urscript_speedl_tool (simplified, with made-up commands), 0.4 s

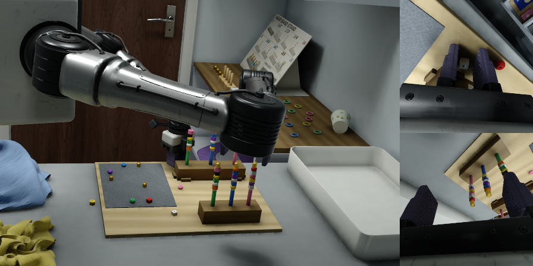R 176 585 1272, 0 100 0, -93 0 37, 94. L 14 801 1637, 0 100 0, 72 0 69, 24. Base. Camera 831, 4 39 92, 99 -11 0

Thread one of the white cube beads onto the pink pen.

right: speedl(in_tool([0.000, 0.000, 0.000, 0.00, 0.00, 0.00]), a=5)
right: rq_move(0)
left: speedl(in_tool([0.000, 0.000, 0.009, 0.00, 0.00, 0.02]), a=5)
left: rq_move(234)
set_base([0.000, 0.000, 0.000])
